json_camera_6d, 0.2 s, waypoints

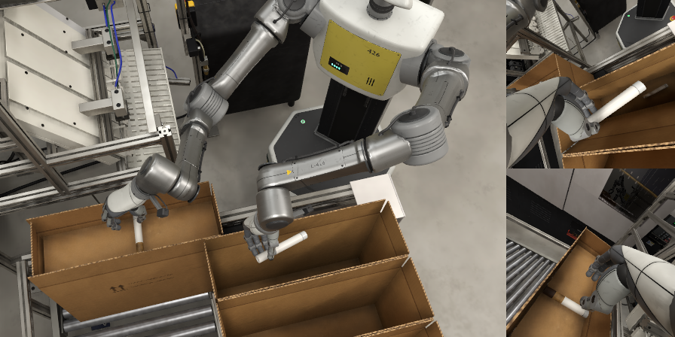R -332 143 1405, -3 49 87, -98 16 -12, 42, tips 14 22 134, 24 80 136, 7 79 136, -12 80 131. L 36 211 1348, 13 84 53, 47 41 -78, 16, tips 16 -32 134, 24 -65 135, 6 -65 135, -12 -63 131. Camera 2368, 1 -40 -91
{"right": {"position": [-0.332, 0.143, 1.405], "rotation": [0.200, 0.854, -0.480, -0.979, 0.161, -0.122], "gripper": 0.042, "thumb": [0.014, 0.022, 0.134], "index": [0.024, 0.080, 0.136], "middle": [0.007, 0.079, 0.136], "ring": [-0.012, 0.080, 0.131]}, "left": {"position": [0.036, 0.211, 1.348], "rotation": [0.871, -0.348, 0.347, 0.475, 0.414, -0.776], "gripper": 0.016, "thumb": [0.016, -0.032, 0.134], "index": [0.024, -0.065, 0.135], "middle": [0.006, -0.065, 0.135], "ring": [-0.012, -0.063, 0.131]}}

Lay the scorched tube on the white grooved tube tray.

{"right": {"position": [-0.331, 0.157, 1.432], "rotation": [0.200, 0.855, -0.479, -0.979, 0.161, -0.121], "gripper": 0.042, "thumb": [0.014, 0.021, 0.134], "index": [0.024, 0.080, 0.136], "middle": [0.007, 0.079, 0.136], "ring": [-0.012, 0.080, 0.131]}, "left": {"position": [0.044, 0.225, 1.370], "rotation": [0.864, -0.360, 0.353, 0.488, 0.419, -0.766], "gripper": 0.001, "thumb": [0.014, -0.045, 0.130], "index": [0.024, -0.059, 0.133], "middle": [0.006, -0.061, 0.133], "ring": [-0.012, -0.060, 0.130]}}
